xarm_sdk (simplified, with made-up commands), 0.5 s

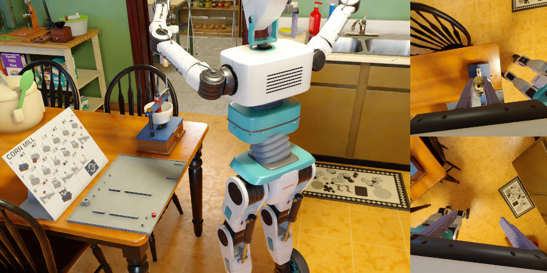R 364 -355 1215, 0 0 -100, 0 -100 0, 128. L 586 168 1139, -4 4 -100, -73 -68 0, 26. Base. Camera -1070 916 1732, 76 -43 -49, -51 -86 -3
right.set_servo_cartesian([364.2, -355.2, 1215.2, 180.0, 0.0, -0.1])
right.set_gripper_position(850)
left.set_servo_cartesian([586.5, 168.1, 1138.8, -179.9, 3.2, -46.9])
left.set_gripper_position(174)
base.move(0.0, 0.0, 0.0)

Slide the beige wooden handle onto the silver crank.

right.set_servo_cartesian([364.2, -355.1, 1215.1, 180.0, 0.0, -0.1])
left.set_servo_cartesian([583.8, 171.9, 1084.4, -179.7, 2.4, -46.9])
left.set_gripper_position(0)
base.move(0.1, 0.0, 0.0)
